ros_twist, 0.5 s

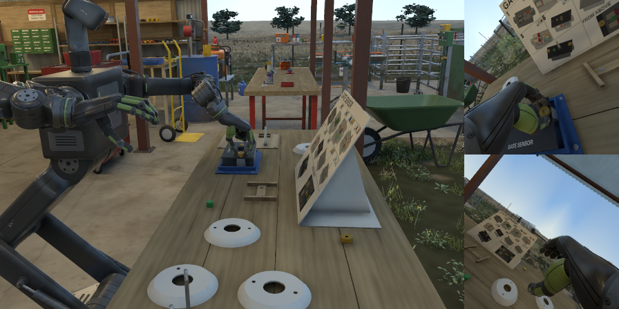R 330 -401 245, 67 19 -71, 69 18 70, 70, tips 15 5 125, 21 89 126, 4 89 125, -12 90 122, -27 91 108. L 497 78 62, 4 -1 -100, -98 -20 -3, 17, tips 15 -30 124, 24 -62 125, 6 -62 125, -10 -43 56, -22 -42 51. Base. Camera 635 -1264 460, -12 95 -29, 99 12 -3

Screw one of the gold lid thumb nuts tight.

right_twist: {linear: {x: 0.000, y: 0.001, z: 0.000}, angular: {x: 0.00, y: 0.00, z: 0.00}}
right_gripper: {position: 0.069}
right_thumb: {thumb_x: 0.000, thumb_y: 0.000, thumb_z: 0.000}
right_index: {index_x: 0.000, index_y: 0.000, index_z: 0.000}
right_middle: {middle_x: 0.000, middle_y: 0.000, middle_z: 0.000}
right_ring: {ring_x: 0.000, ring_y: 0.000, ring_z: 0.000}
right_little: {little_x: 0.000, little_y: 0.000, little_z: 0.000}
left_twist: {linear: {x: 0.000, y: -0.001, z: 0.001}, angular: {x: 0.00, y: -0.01, z: -0.43}}
left_gripper: {position: 0.002}
left_thumb: {thumb_x: 0.002, thumb_y: -0.011, thumb_z: -0.006}
left_index: {index_x: -0.001, index_y: 0.006, index_z: -0.003}
left_middle: {middle_x: -0.002, middle_y: 0.005, middle_z: -0.003}
left_ring: {ring_x: 0.000, ring_y: 0.000, ring_z: 0.000}
left_little: {little_x: 0.000, little_y: 0.000, little_z: 0.000}
cmd_vel: {linear: {x: 0.000, y: 0.000}, angular: {z: 0.000}}
